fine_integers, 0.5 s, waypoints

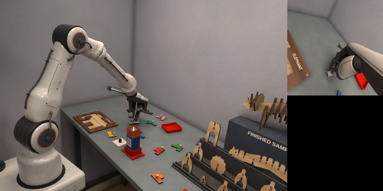R 679 123 45, 0 0 -100, 95 32 0, 2, tips 21 54 176, 34 77 178, 9 77 178, -14 58 89, -31 57 80. Base. Camera -255 -775 665, 70 62 -34, 67 -74 5
67870,12326,4473,-18306,-25491,-30,216,2130,5363,17588,3364,7721,17832,860,7697,17756,-1381,5781,8870,-3055,5665,8000,0,0,0

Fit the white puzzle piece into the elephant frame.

67845,12316,5156,-18295,-25487,-14,38,2115,5587,17583,3364,7421,17732,860,7499,17758,-1391,5804,8860,-3018,5667,7984,-3,-5,0
